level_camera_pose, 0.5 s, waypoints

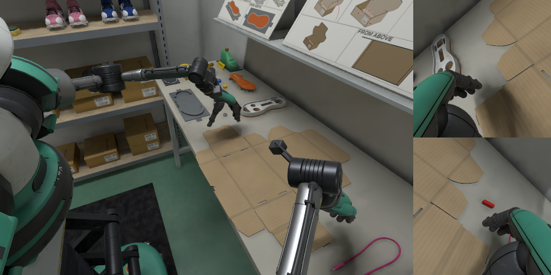R 226 470 263, -10 99 -6, 91 11 41, 96, tips 15 -12 123, 21 106 124, 4 106 125, -13 107 122, -28 104 102. L 47 467 653, -9 99 -5, -91 -11 -41, 96, tips 15 12 123, 21 -106 124, 4 -106 125, -13 -107 122, -28 -104 102. Base. Camera 1371, -2 64 77, 100 4 0
R557617316490599494591511541096t500500500i500500500m500500500r500500500l500500500 L512617413491599495409489459096t500500500i500500500m500500500r500500500l500500500 B500500500

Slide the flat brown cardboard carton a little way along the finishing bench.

R557628315 L512628414491599495409489459096
